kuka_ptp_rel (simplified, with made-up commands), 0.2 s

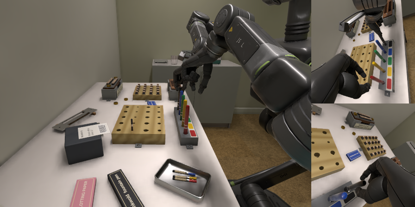R joints 131 30 -113 128 87 -99 144, 412 -161 143, 0 0 -100, 60 -80 0, 9, tips 15 30 124, 16 64 126, 6 44 74, -10 40 66, -22 39 59. L joints 97 45 -59 128 89 -82 29, 388 79 223, 0 0 -100, -58 81 0, 6, tips 15 -32 125, 15 -61 125, 7 -44 75, -9 -41 66, -21 -39 60. Torso joints 182. Base. Camera 522 641 402, 1 -92 -39, -100 -1 1

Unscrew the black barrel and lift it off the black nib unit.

R: PTP_REL {A1 2.79, A2 -4.60, A3 -4.18, A4 -5.68, A5 9.57, A6 0.65, A7 10.45}
R: GRIP(3.7)
R: SET_thumb({thumb_x -0.1, thumb_y 3.5, thumb_z 0.0})
R: SET_index({index_x 0.6, index_y -6.3, index_z -1.0})
L: PTP_REL {A1 0.12, A2 -0.07, A3 0.04, A4 0.01, A5 0.06, A6 -0.08, A7 0.09}
